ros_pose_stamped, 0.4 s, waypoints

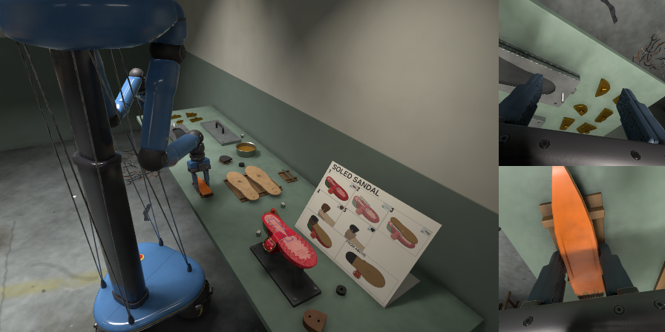R 200 -239 846, -14 -22 -97, 84 -54 1, 43. L 492 343 1007, 28 9 -95, 17 97 14, 94. Base. Camera -746 -951 1641, 77 38 -51, 46 -89 4
right_pose: {position: {x: 0.1997, y: -0.2388, z: 0.8457}, orientation: {x: 0.870, y: 0.475, z: -0.113, w: 0.065}}
right_gripper: {position: 0.0433}
left_pose: {position: {x: 0.4919, y: 0.3425, z: 1.0072}, orientation: {x: 0.097, y: 0.984, z: 0.059, w: 0.138}}
left_gripper: {position: 0.0940}
base: {forward: 0.0000, left: 0.0000, turn_left: 0.000}

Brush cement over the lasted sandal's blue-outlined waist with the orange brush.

right_pose: {position: {x: 0.2000, y: -0.2387, z: 0.8554}, orientation: {x: 0.869, y: 0.476, z: -0.115, w: 0.063}}
right_gripper: {position: 0.0326}
left_pose: {position: {x: 0.4914, y: 0.3422, z: 1.0069}, orientation: {x: 0.097, y: 0.984, z: 0.059, w: 0.138}}
base: {forward: 0.0004, left: 0.0005, turn_left: 0.001}
